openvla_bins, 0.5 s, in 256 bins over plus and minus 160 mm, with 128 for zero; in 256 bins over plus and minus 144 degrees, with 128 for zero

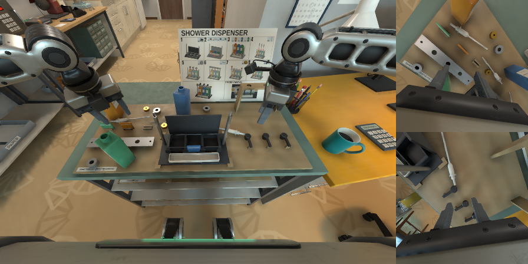R 214 -57 440, -1 62 79, 36 -73 58, 44. L -263 -53 425, 0 47 88, 84 -47 25, 60. Base. Head 0 52. Camera 434, 0 -62 -79

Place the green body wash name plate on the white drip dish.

128 128 128 128 128 128 102 56 137 173 132 138 150 138 128 128 128 128 128
